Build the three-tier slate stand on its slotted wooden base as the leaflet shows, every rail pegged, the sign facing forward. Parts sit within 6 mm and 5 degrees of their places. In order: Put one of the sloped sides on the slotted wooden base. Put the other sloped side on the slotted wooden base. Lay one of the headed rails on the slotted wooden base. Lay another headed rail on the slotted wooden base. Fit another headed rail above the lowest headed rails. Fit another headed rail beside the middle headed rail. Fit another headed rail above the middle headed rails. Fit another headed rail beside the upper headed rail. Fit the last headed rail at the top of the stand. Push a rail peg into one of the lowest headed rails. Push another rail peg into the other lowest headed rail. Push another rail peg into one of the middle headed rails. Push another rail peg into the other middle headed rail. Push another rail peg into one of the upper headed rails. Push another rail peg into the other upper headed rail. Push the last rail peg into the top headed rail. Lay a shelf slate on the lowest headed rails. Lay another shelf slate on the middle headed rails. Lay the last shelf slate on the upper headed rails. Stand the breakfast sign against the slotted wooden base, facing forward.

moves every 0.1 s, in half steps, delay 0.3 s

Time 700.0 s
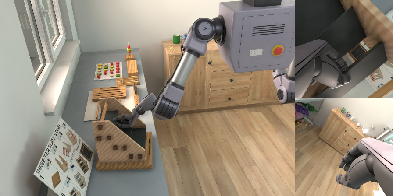C530 R668678641501600508491493599016t515531625i522563626m505563626r489541566l473537559e665678549 L445718565400499500501401512003t515464625i521446625m505447625r488457556l472460551e512660503

Lt500502500i501491500m500490500r500502508l500501504
Lt500499500i501494500m500494501l500501504
Lr500500504l500501504
Li500499501m500500501l500501504
Li500504501m500504500l500501502
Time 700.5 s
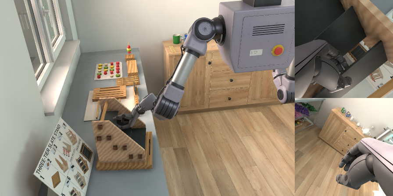C530 R668678641501600508491493599016t515531625i522563626m505563626r489541566l473537559e665678549 L445718565400499500501401512020t515470624i522435625m505435624r489460563l473461555e512659504

L513500499m500505500
L537498499i500504500
L558494505500500494500i500502500
L572488513501498485500
L573486522502498477500
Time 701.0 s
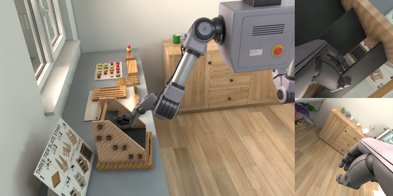C530 R668678641501600508491493599016t515531625i522563626m505563626r489541566l473537559e665678549 L447718565400499500501401512018t515469624i522436626m505436625r489460566l473462559e513660503

L563494531503496469500
L555502536503496465500
L551504541504496461500
L548506542504496461500
L548506542504496461500
